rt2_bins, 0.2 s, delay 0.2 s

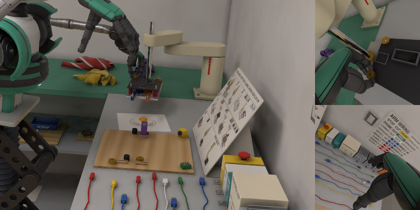R 393 -472 456, 0 0 -100, 100 0 0, 96, tips 15 -12 123, 21 106 124, 4 106 125, -13 107 122, -28 104 102. L 365 558 135, 0 0 -100, -66 -75 0, 16, tips 15 -30 124, 24 -62 126, 6 -59 125, -10 -43 56, -22 -41 51. Base. Camera 566 -1638 713, -4 95 -31, 99 7 8

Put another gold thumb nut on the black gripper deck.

0 128 128 128 128 128 128 0 128 128 128 128 128 128 128 128 128 128 128 128 128 128 128 129 128 127 129 126 93 253 127 132 129 129 125 129 128 126 129 128 128 128 128 128 128 128 128 128
